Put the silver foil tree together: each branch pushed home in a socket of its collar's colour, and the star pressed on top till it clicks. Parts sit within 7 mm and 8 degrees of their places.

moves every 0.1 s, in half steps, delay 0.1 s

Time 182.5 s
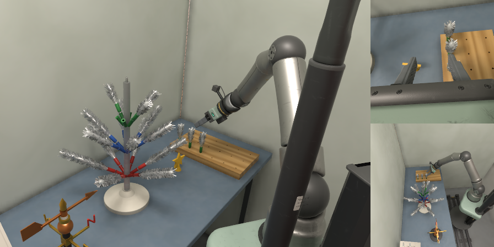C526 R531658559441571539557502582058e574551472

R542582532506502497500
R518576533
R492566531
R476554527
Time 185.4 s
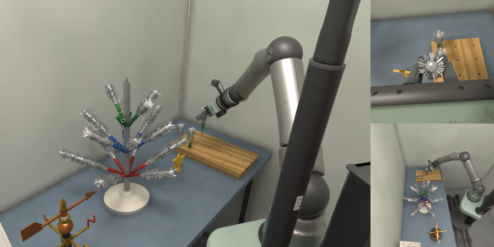C526 R525640561443571541558499582031e570545464

R483412443501492492500
R481416441500490488500
R478418437500486484500
R476422434500484484500
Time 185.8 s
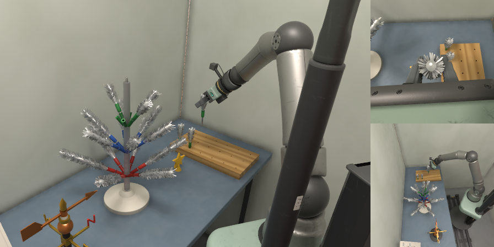C526 R521623549445574538552495585031e568534447

R474424432500484484500
R473426430500484482500
R471428430500484482500
R469430427500482482500
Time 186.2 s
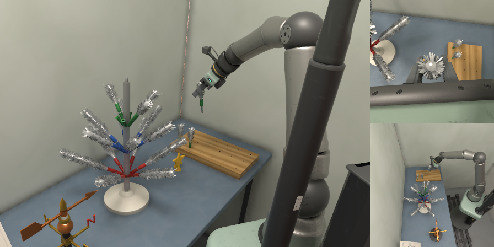C526 R515606534451581532540488591031e568528431

R465434427500480482500
R463438427498482482500
R459442424499482480500
R457444424499480480500
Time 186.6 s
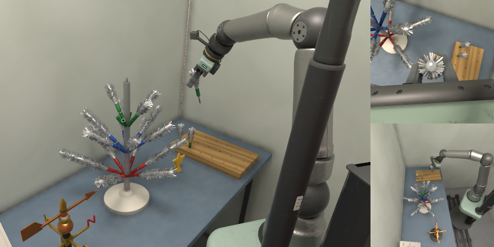C526 R508591517459587526526484595031e570525420

R455448426497480479500
R451450427497480479500
R447456427499478480500
R443460428499478480500
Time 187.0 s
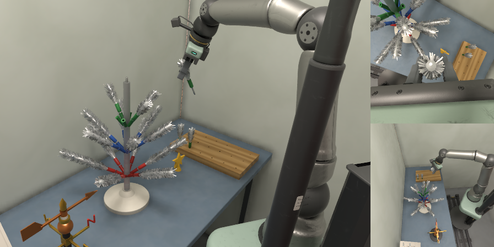C526 R497580501470593519508482598031e569524417

R436466431497480479500
R430472432496484481500
R422478435498490488500
R415484441499494494500
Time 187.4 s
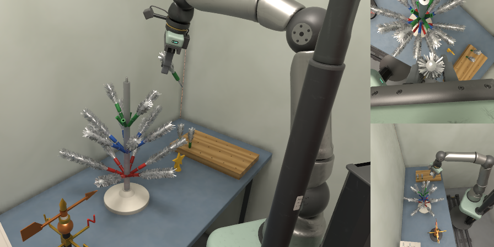C526 R482572485481597514492484598031e561526420

R406496450
R402506459
R401518471
R398526481
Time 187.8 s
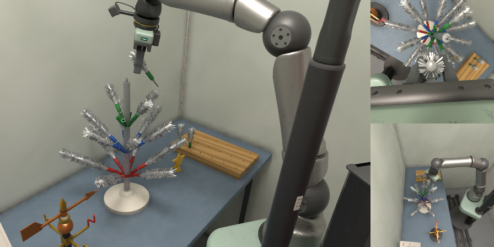C526 R459573475483598513490485598031e547531425

R400536493e417542521
R405546502
R414554509
R425558519
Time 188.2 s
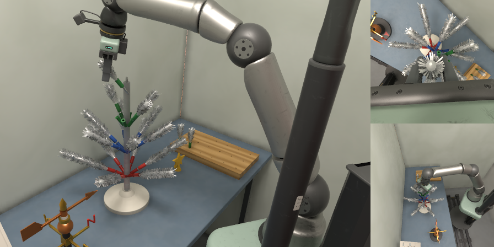C526 R438582475483598513490485598031e529542431

R447560523
R469558524
R495550520
R512544514
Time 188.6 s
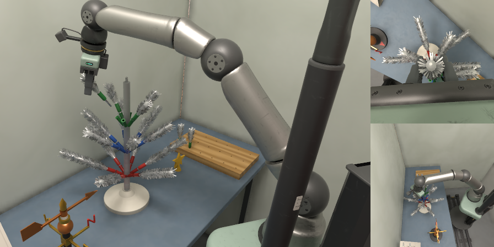C526 R430594479483598513490485598031e522548434

R519532509
R517524506
R510512503
hold
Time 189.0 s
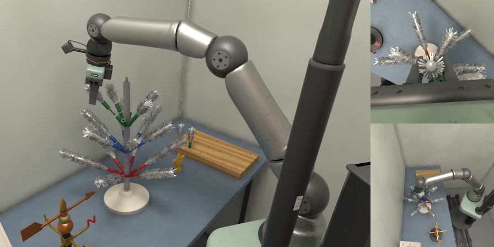C526 R433601481483598513490485598031e525545434

R500500500
hold
hold
R502502500
R504504502
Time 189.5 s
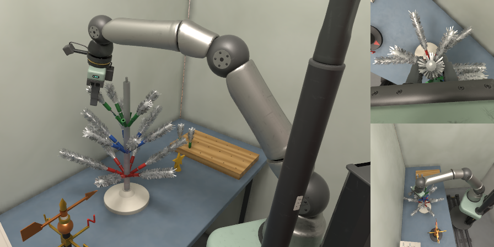C526 R434601481483598513490485598031e526545434

R505508505
R509512505
R514518504
R516520504
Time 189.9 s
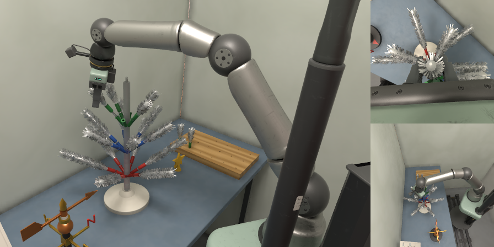C526 R436604482483598513490485598031e527544434

R514520504
R512518504
R508510503
hold
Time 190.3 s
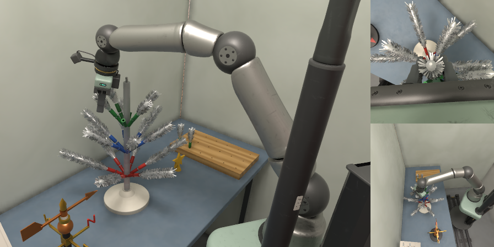C526 R438607482482597513490485598031e529543434

hold
R502504500500500500527
hold
hold
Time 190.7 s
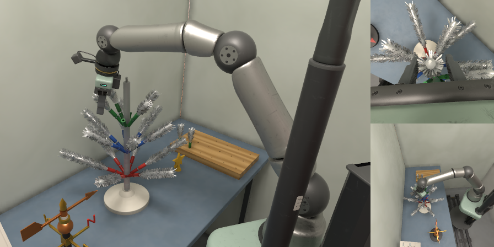C526 R438607483482597513490485598058e529543434

hold
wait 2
R504476499
R509450495
R515428492
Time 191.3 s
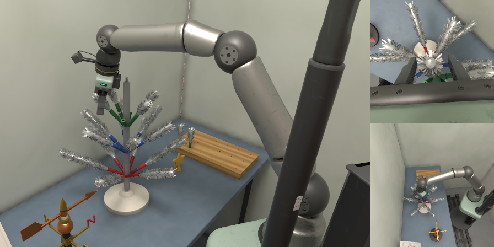C526 R439602482482597513490485598058e530542434

R519416492
R530408500500502502500
R541406511498504502500
R555418527498504504500
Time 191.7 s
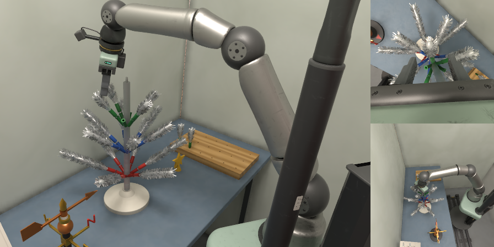C526 R444585482481597513491485598058e535538432

R565438543498506504500
R575466558498508504500
R576496570497508506500
R573520576497508506500
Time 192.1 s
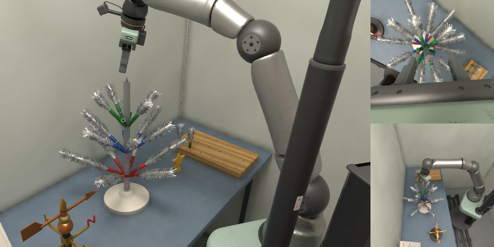C526 R461574494478597512497487599058e545534433

R569536575498508504500
R561550572498508504500
R558558570498508504500
R556562570498508504500
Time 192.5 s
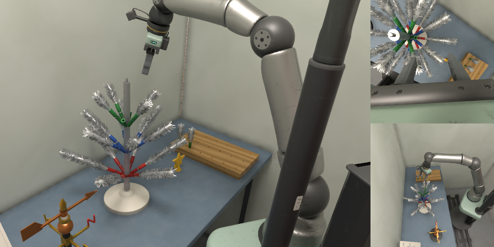C526 R476584510476596512504489599058e552533437

R552566567498508502500
R550570567498510502500
R548572565498510504500
R546574564498510504500
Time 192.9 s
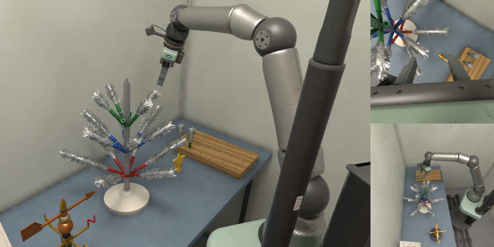C526 R486598523475596512510491599058e554536444

R544576564498510502500
R542578562498510502500e494526544
R543578560496510501500
R541580560496510501500
